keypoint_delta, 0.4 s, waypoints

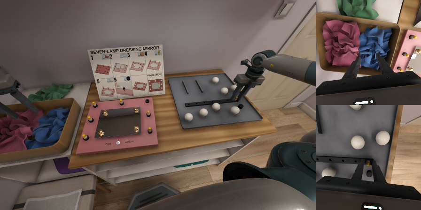R 486 544 525, 0 100 0, 100 0 4, 29. L -571 416 315, 0 100 0, 90 0 43, 60. Base. Head -19 49. Camera 572, 0 76 65, 100 0 0

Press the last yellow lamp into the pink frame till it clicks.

R500496500530501501472501499 L500500500500500500500500500 B500500500
